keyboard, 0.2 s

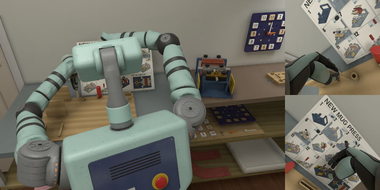R -180 514 1069, 0 100 0, -3 0 100, 15, tips 13 25 104, 18 53 105, 3 53 105. L -370 596 1013, 0 100 0, 45 0 -89, 2, tips 13 -31 104, 18 -46 105, 3 -45 105. Base. Camera 688, -2 54 84, 100 3 0

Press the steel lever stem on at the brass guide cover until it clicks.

R> z21 thumb 0 -7 0 index 0 6 0 middle 0 6 0 L> d5 r30 s17 e1 x2
